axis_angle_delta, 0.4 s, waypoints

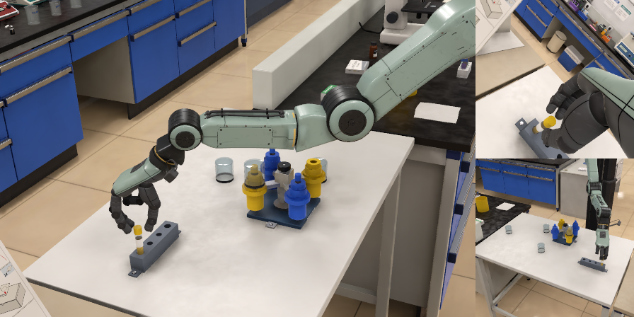R 556 614 947, -1 0 -100, 77 64 -1, 27, tips 20 31 148, 31 77 150, 8 77 150, -13 49 80. Base. Camera -545 1249 1755, 68 -58 -46, -66 -75 -3

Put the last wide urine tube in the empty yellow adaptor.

position: 0.0 0.0 -0.6; rotation: 0.78 -0.61 -0.15 0.1; gripper: 1.4; thumb: 0.0 0.5 0.0; index: 0.0 -0.8 0.0; middle: 0.0 -0.8 0.0; ring: 0.0 0.0 -0.1
